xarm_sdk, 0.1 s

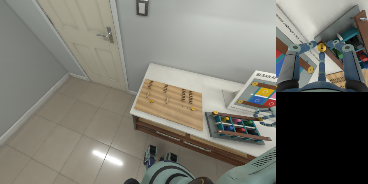R 462 -454 886, 0 -1 -100, -53 85 -1, 34, tips 0 -25 147, 22 12 146, -22 13 146. Base. Head 19 58. Camera 40 233 1473, 51 18 -84, 33 -94 0
arm.set_servo_cartesian([461.6, -453.8, 886.3, -179.6, 0.0, -148.3])
arm.set_gripper_position(206)
arm.move_thumb(0.0, -25.3, 146.5)
arm.move_index(21.6, 12.4, 146.5)
arm.move_middle(-22.1, 12.7, 146.4)
base.move(0.0, 0.0, 0.0)
head.move(19.3, 57.5)

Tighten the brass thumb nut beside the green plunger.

arm.set_servo_cartesian([461.8, -453.9, 886.6, -179.5, 0.0, -148.2])
arm.set_gripper_position(210)
arm.move_thumb(0.0, -25.4, 146.5)
arm.move_index(21.9, 13.2, 146.5)
arm.move_middle(-22.7, 12.8, 146.5)
base.move(-0.1, -0.1, 0.0)
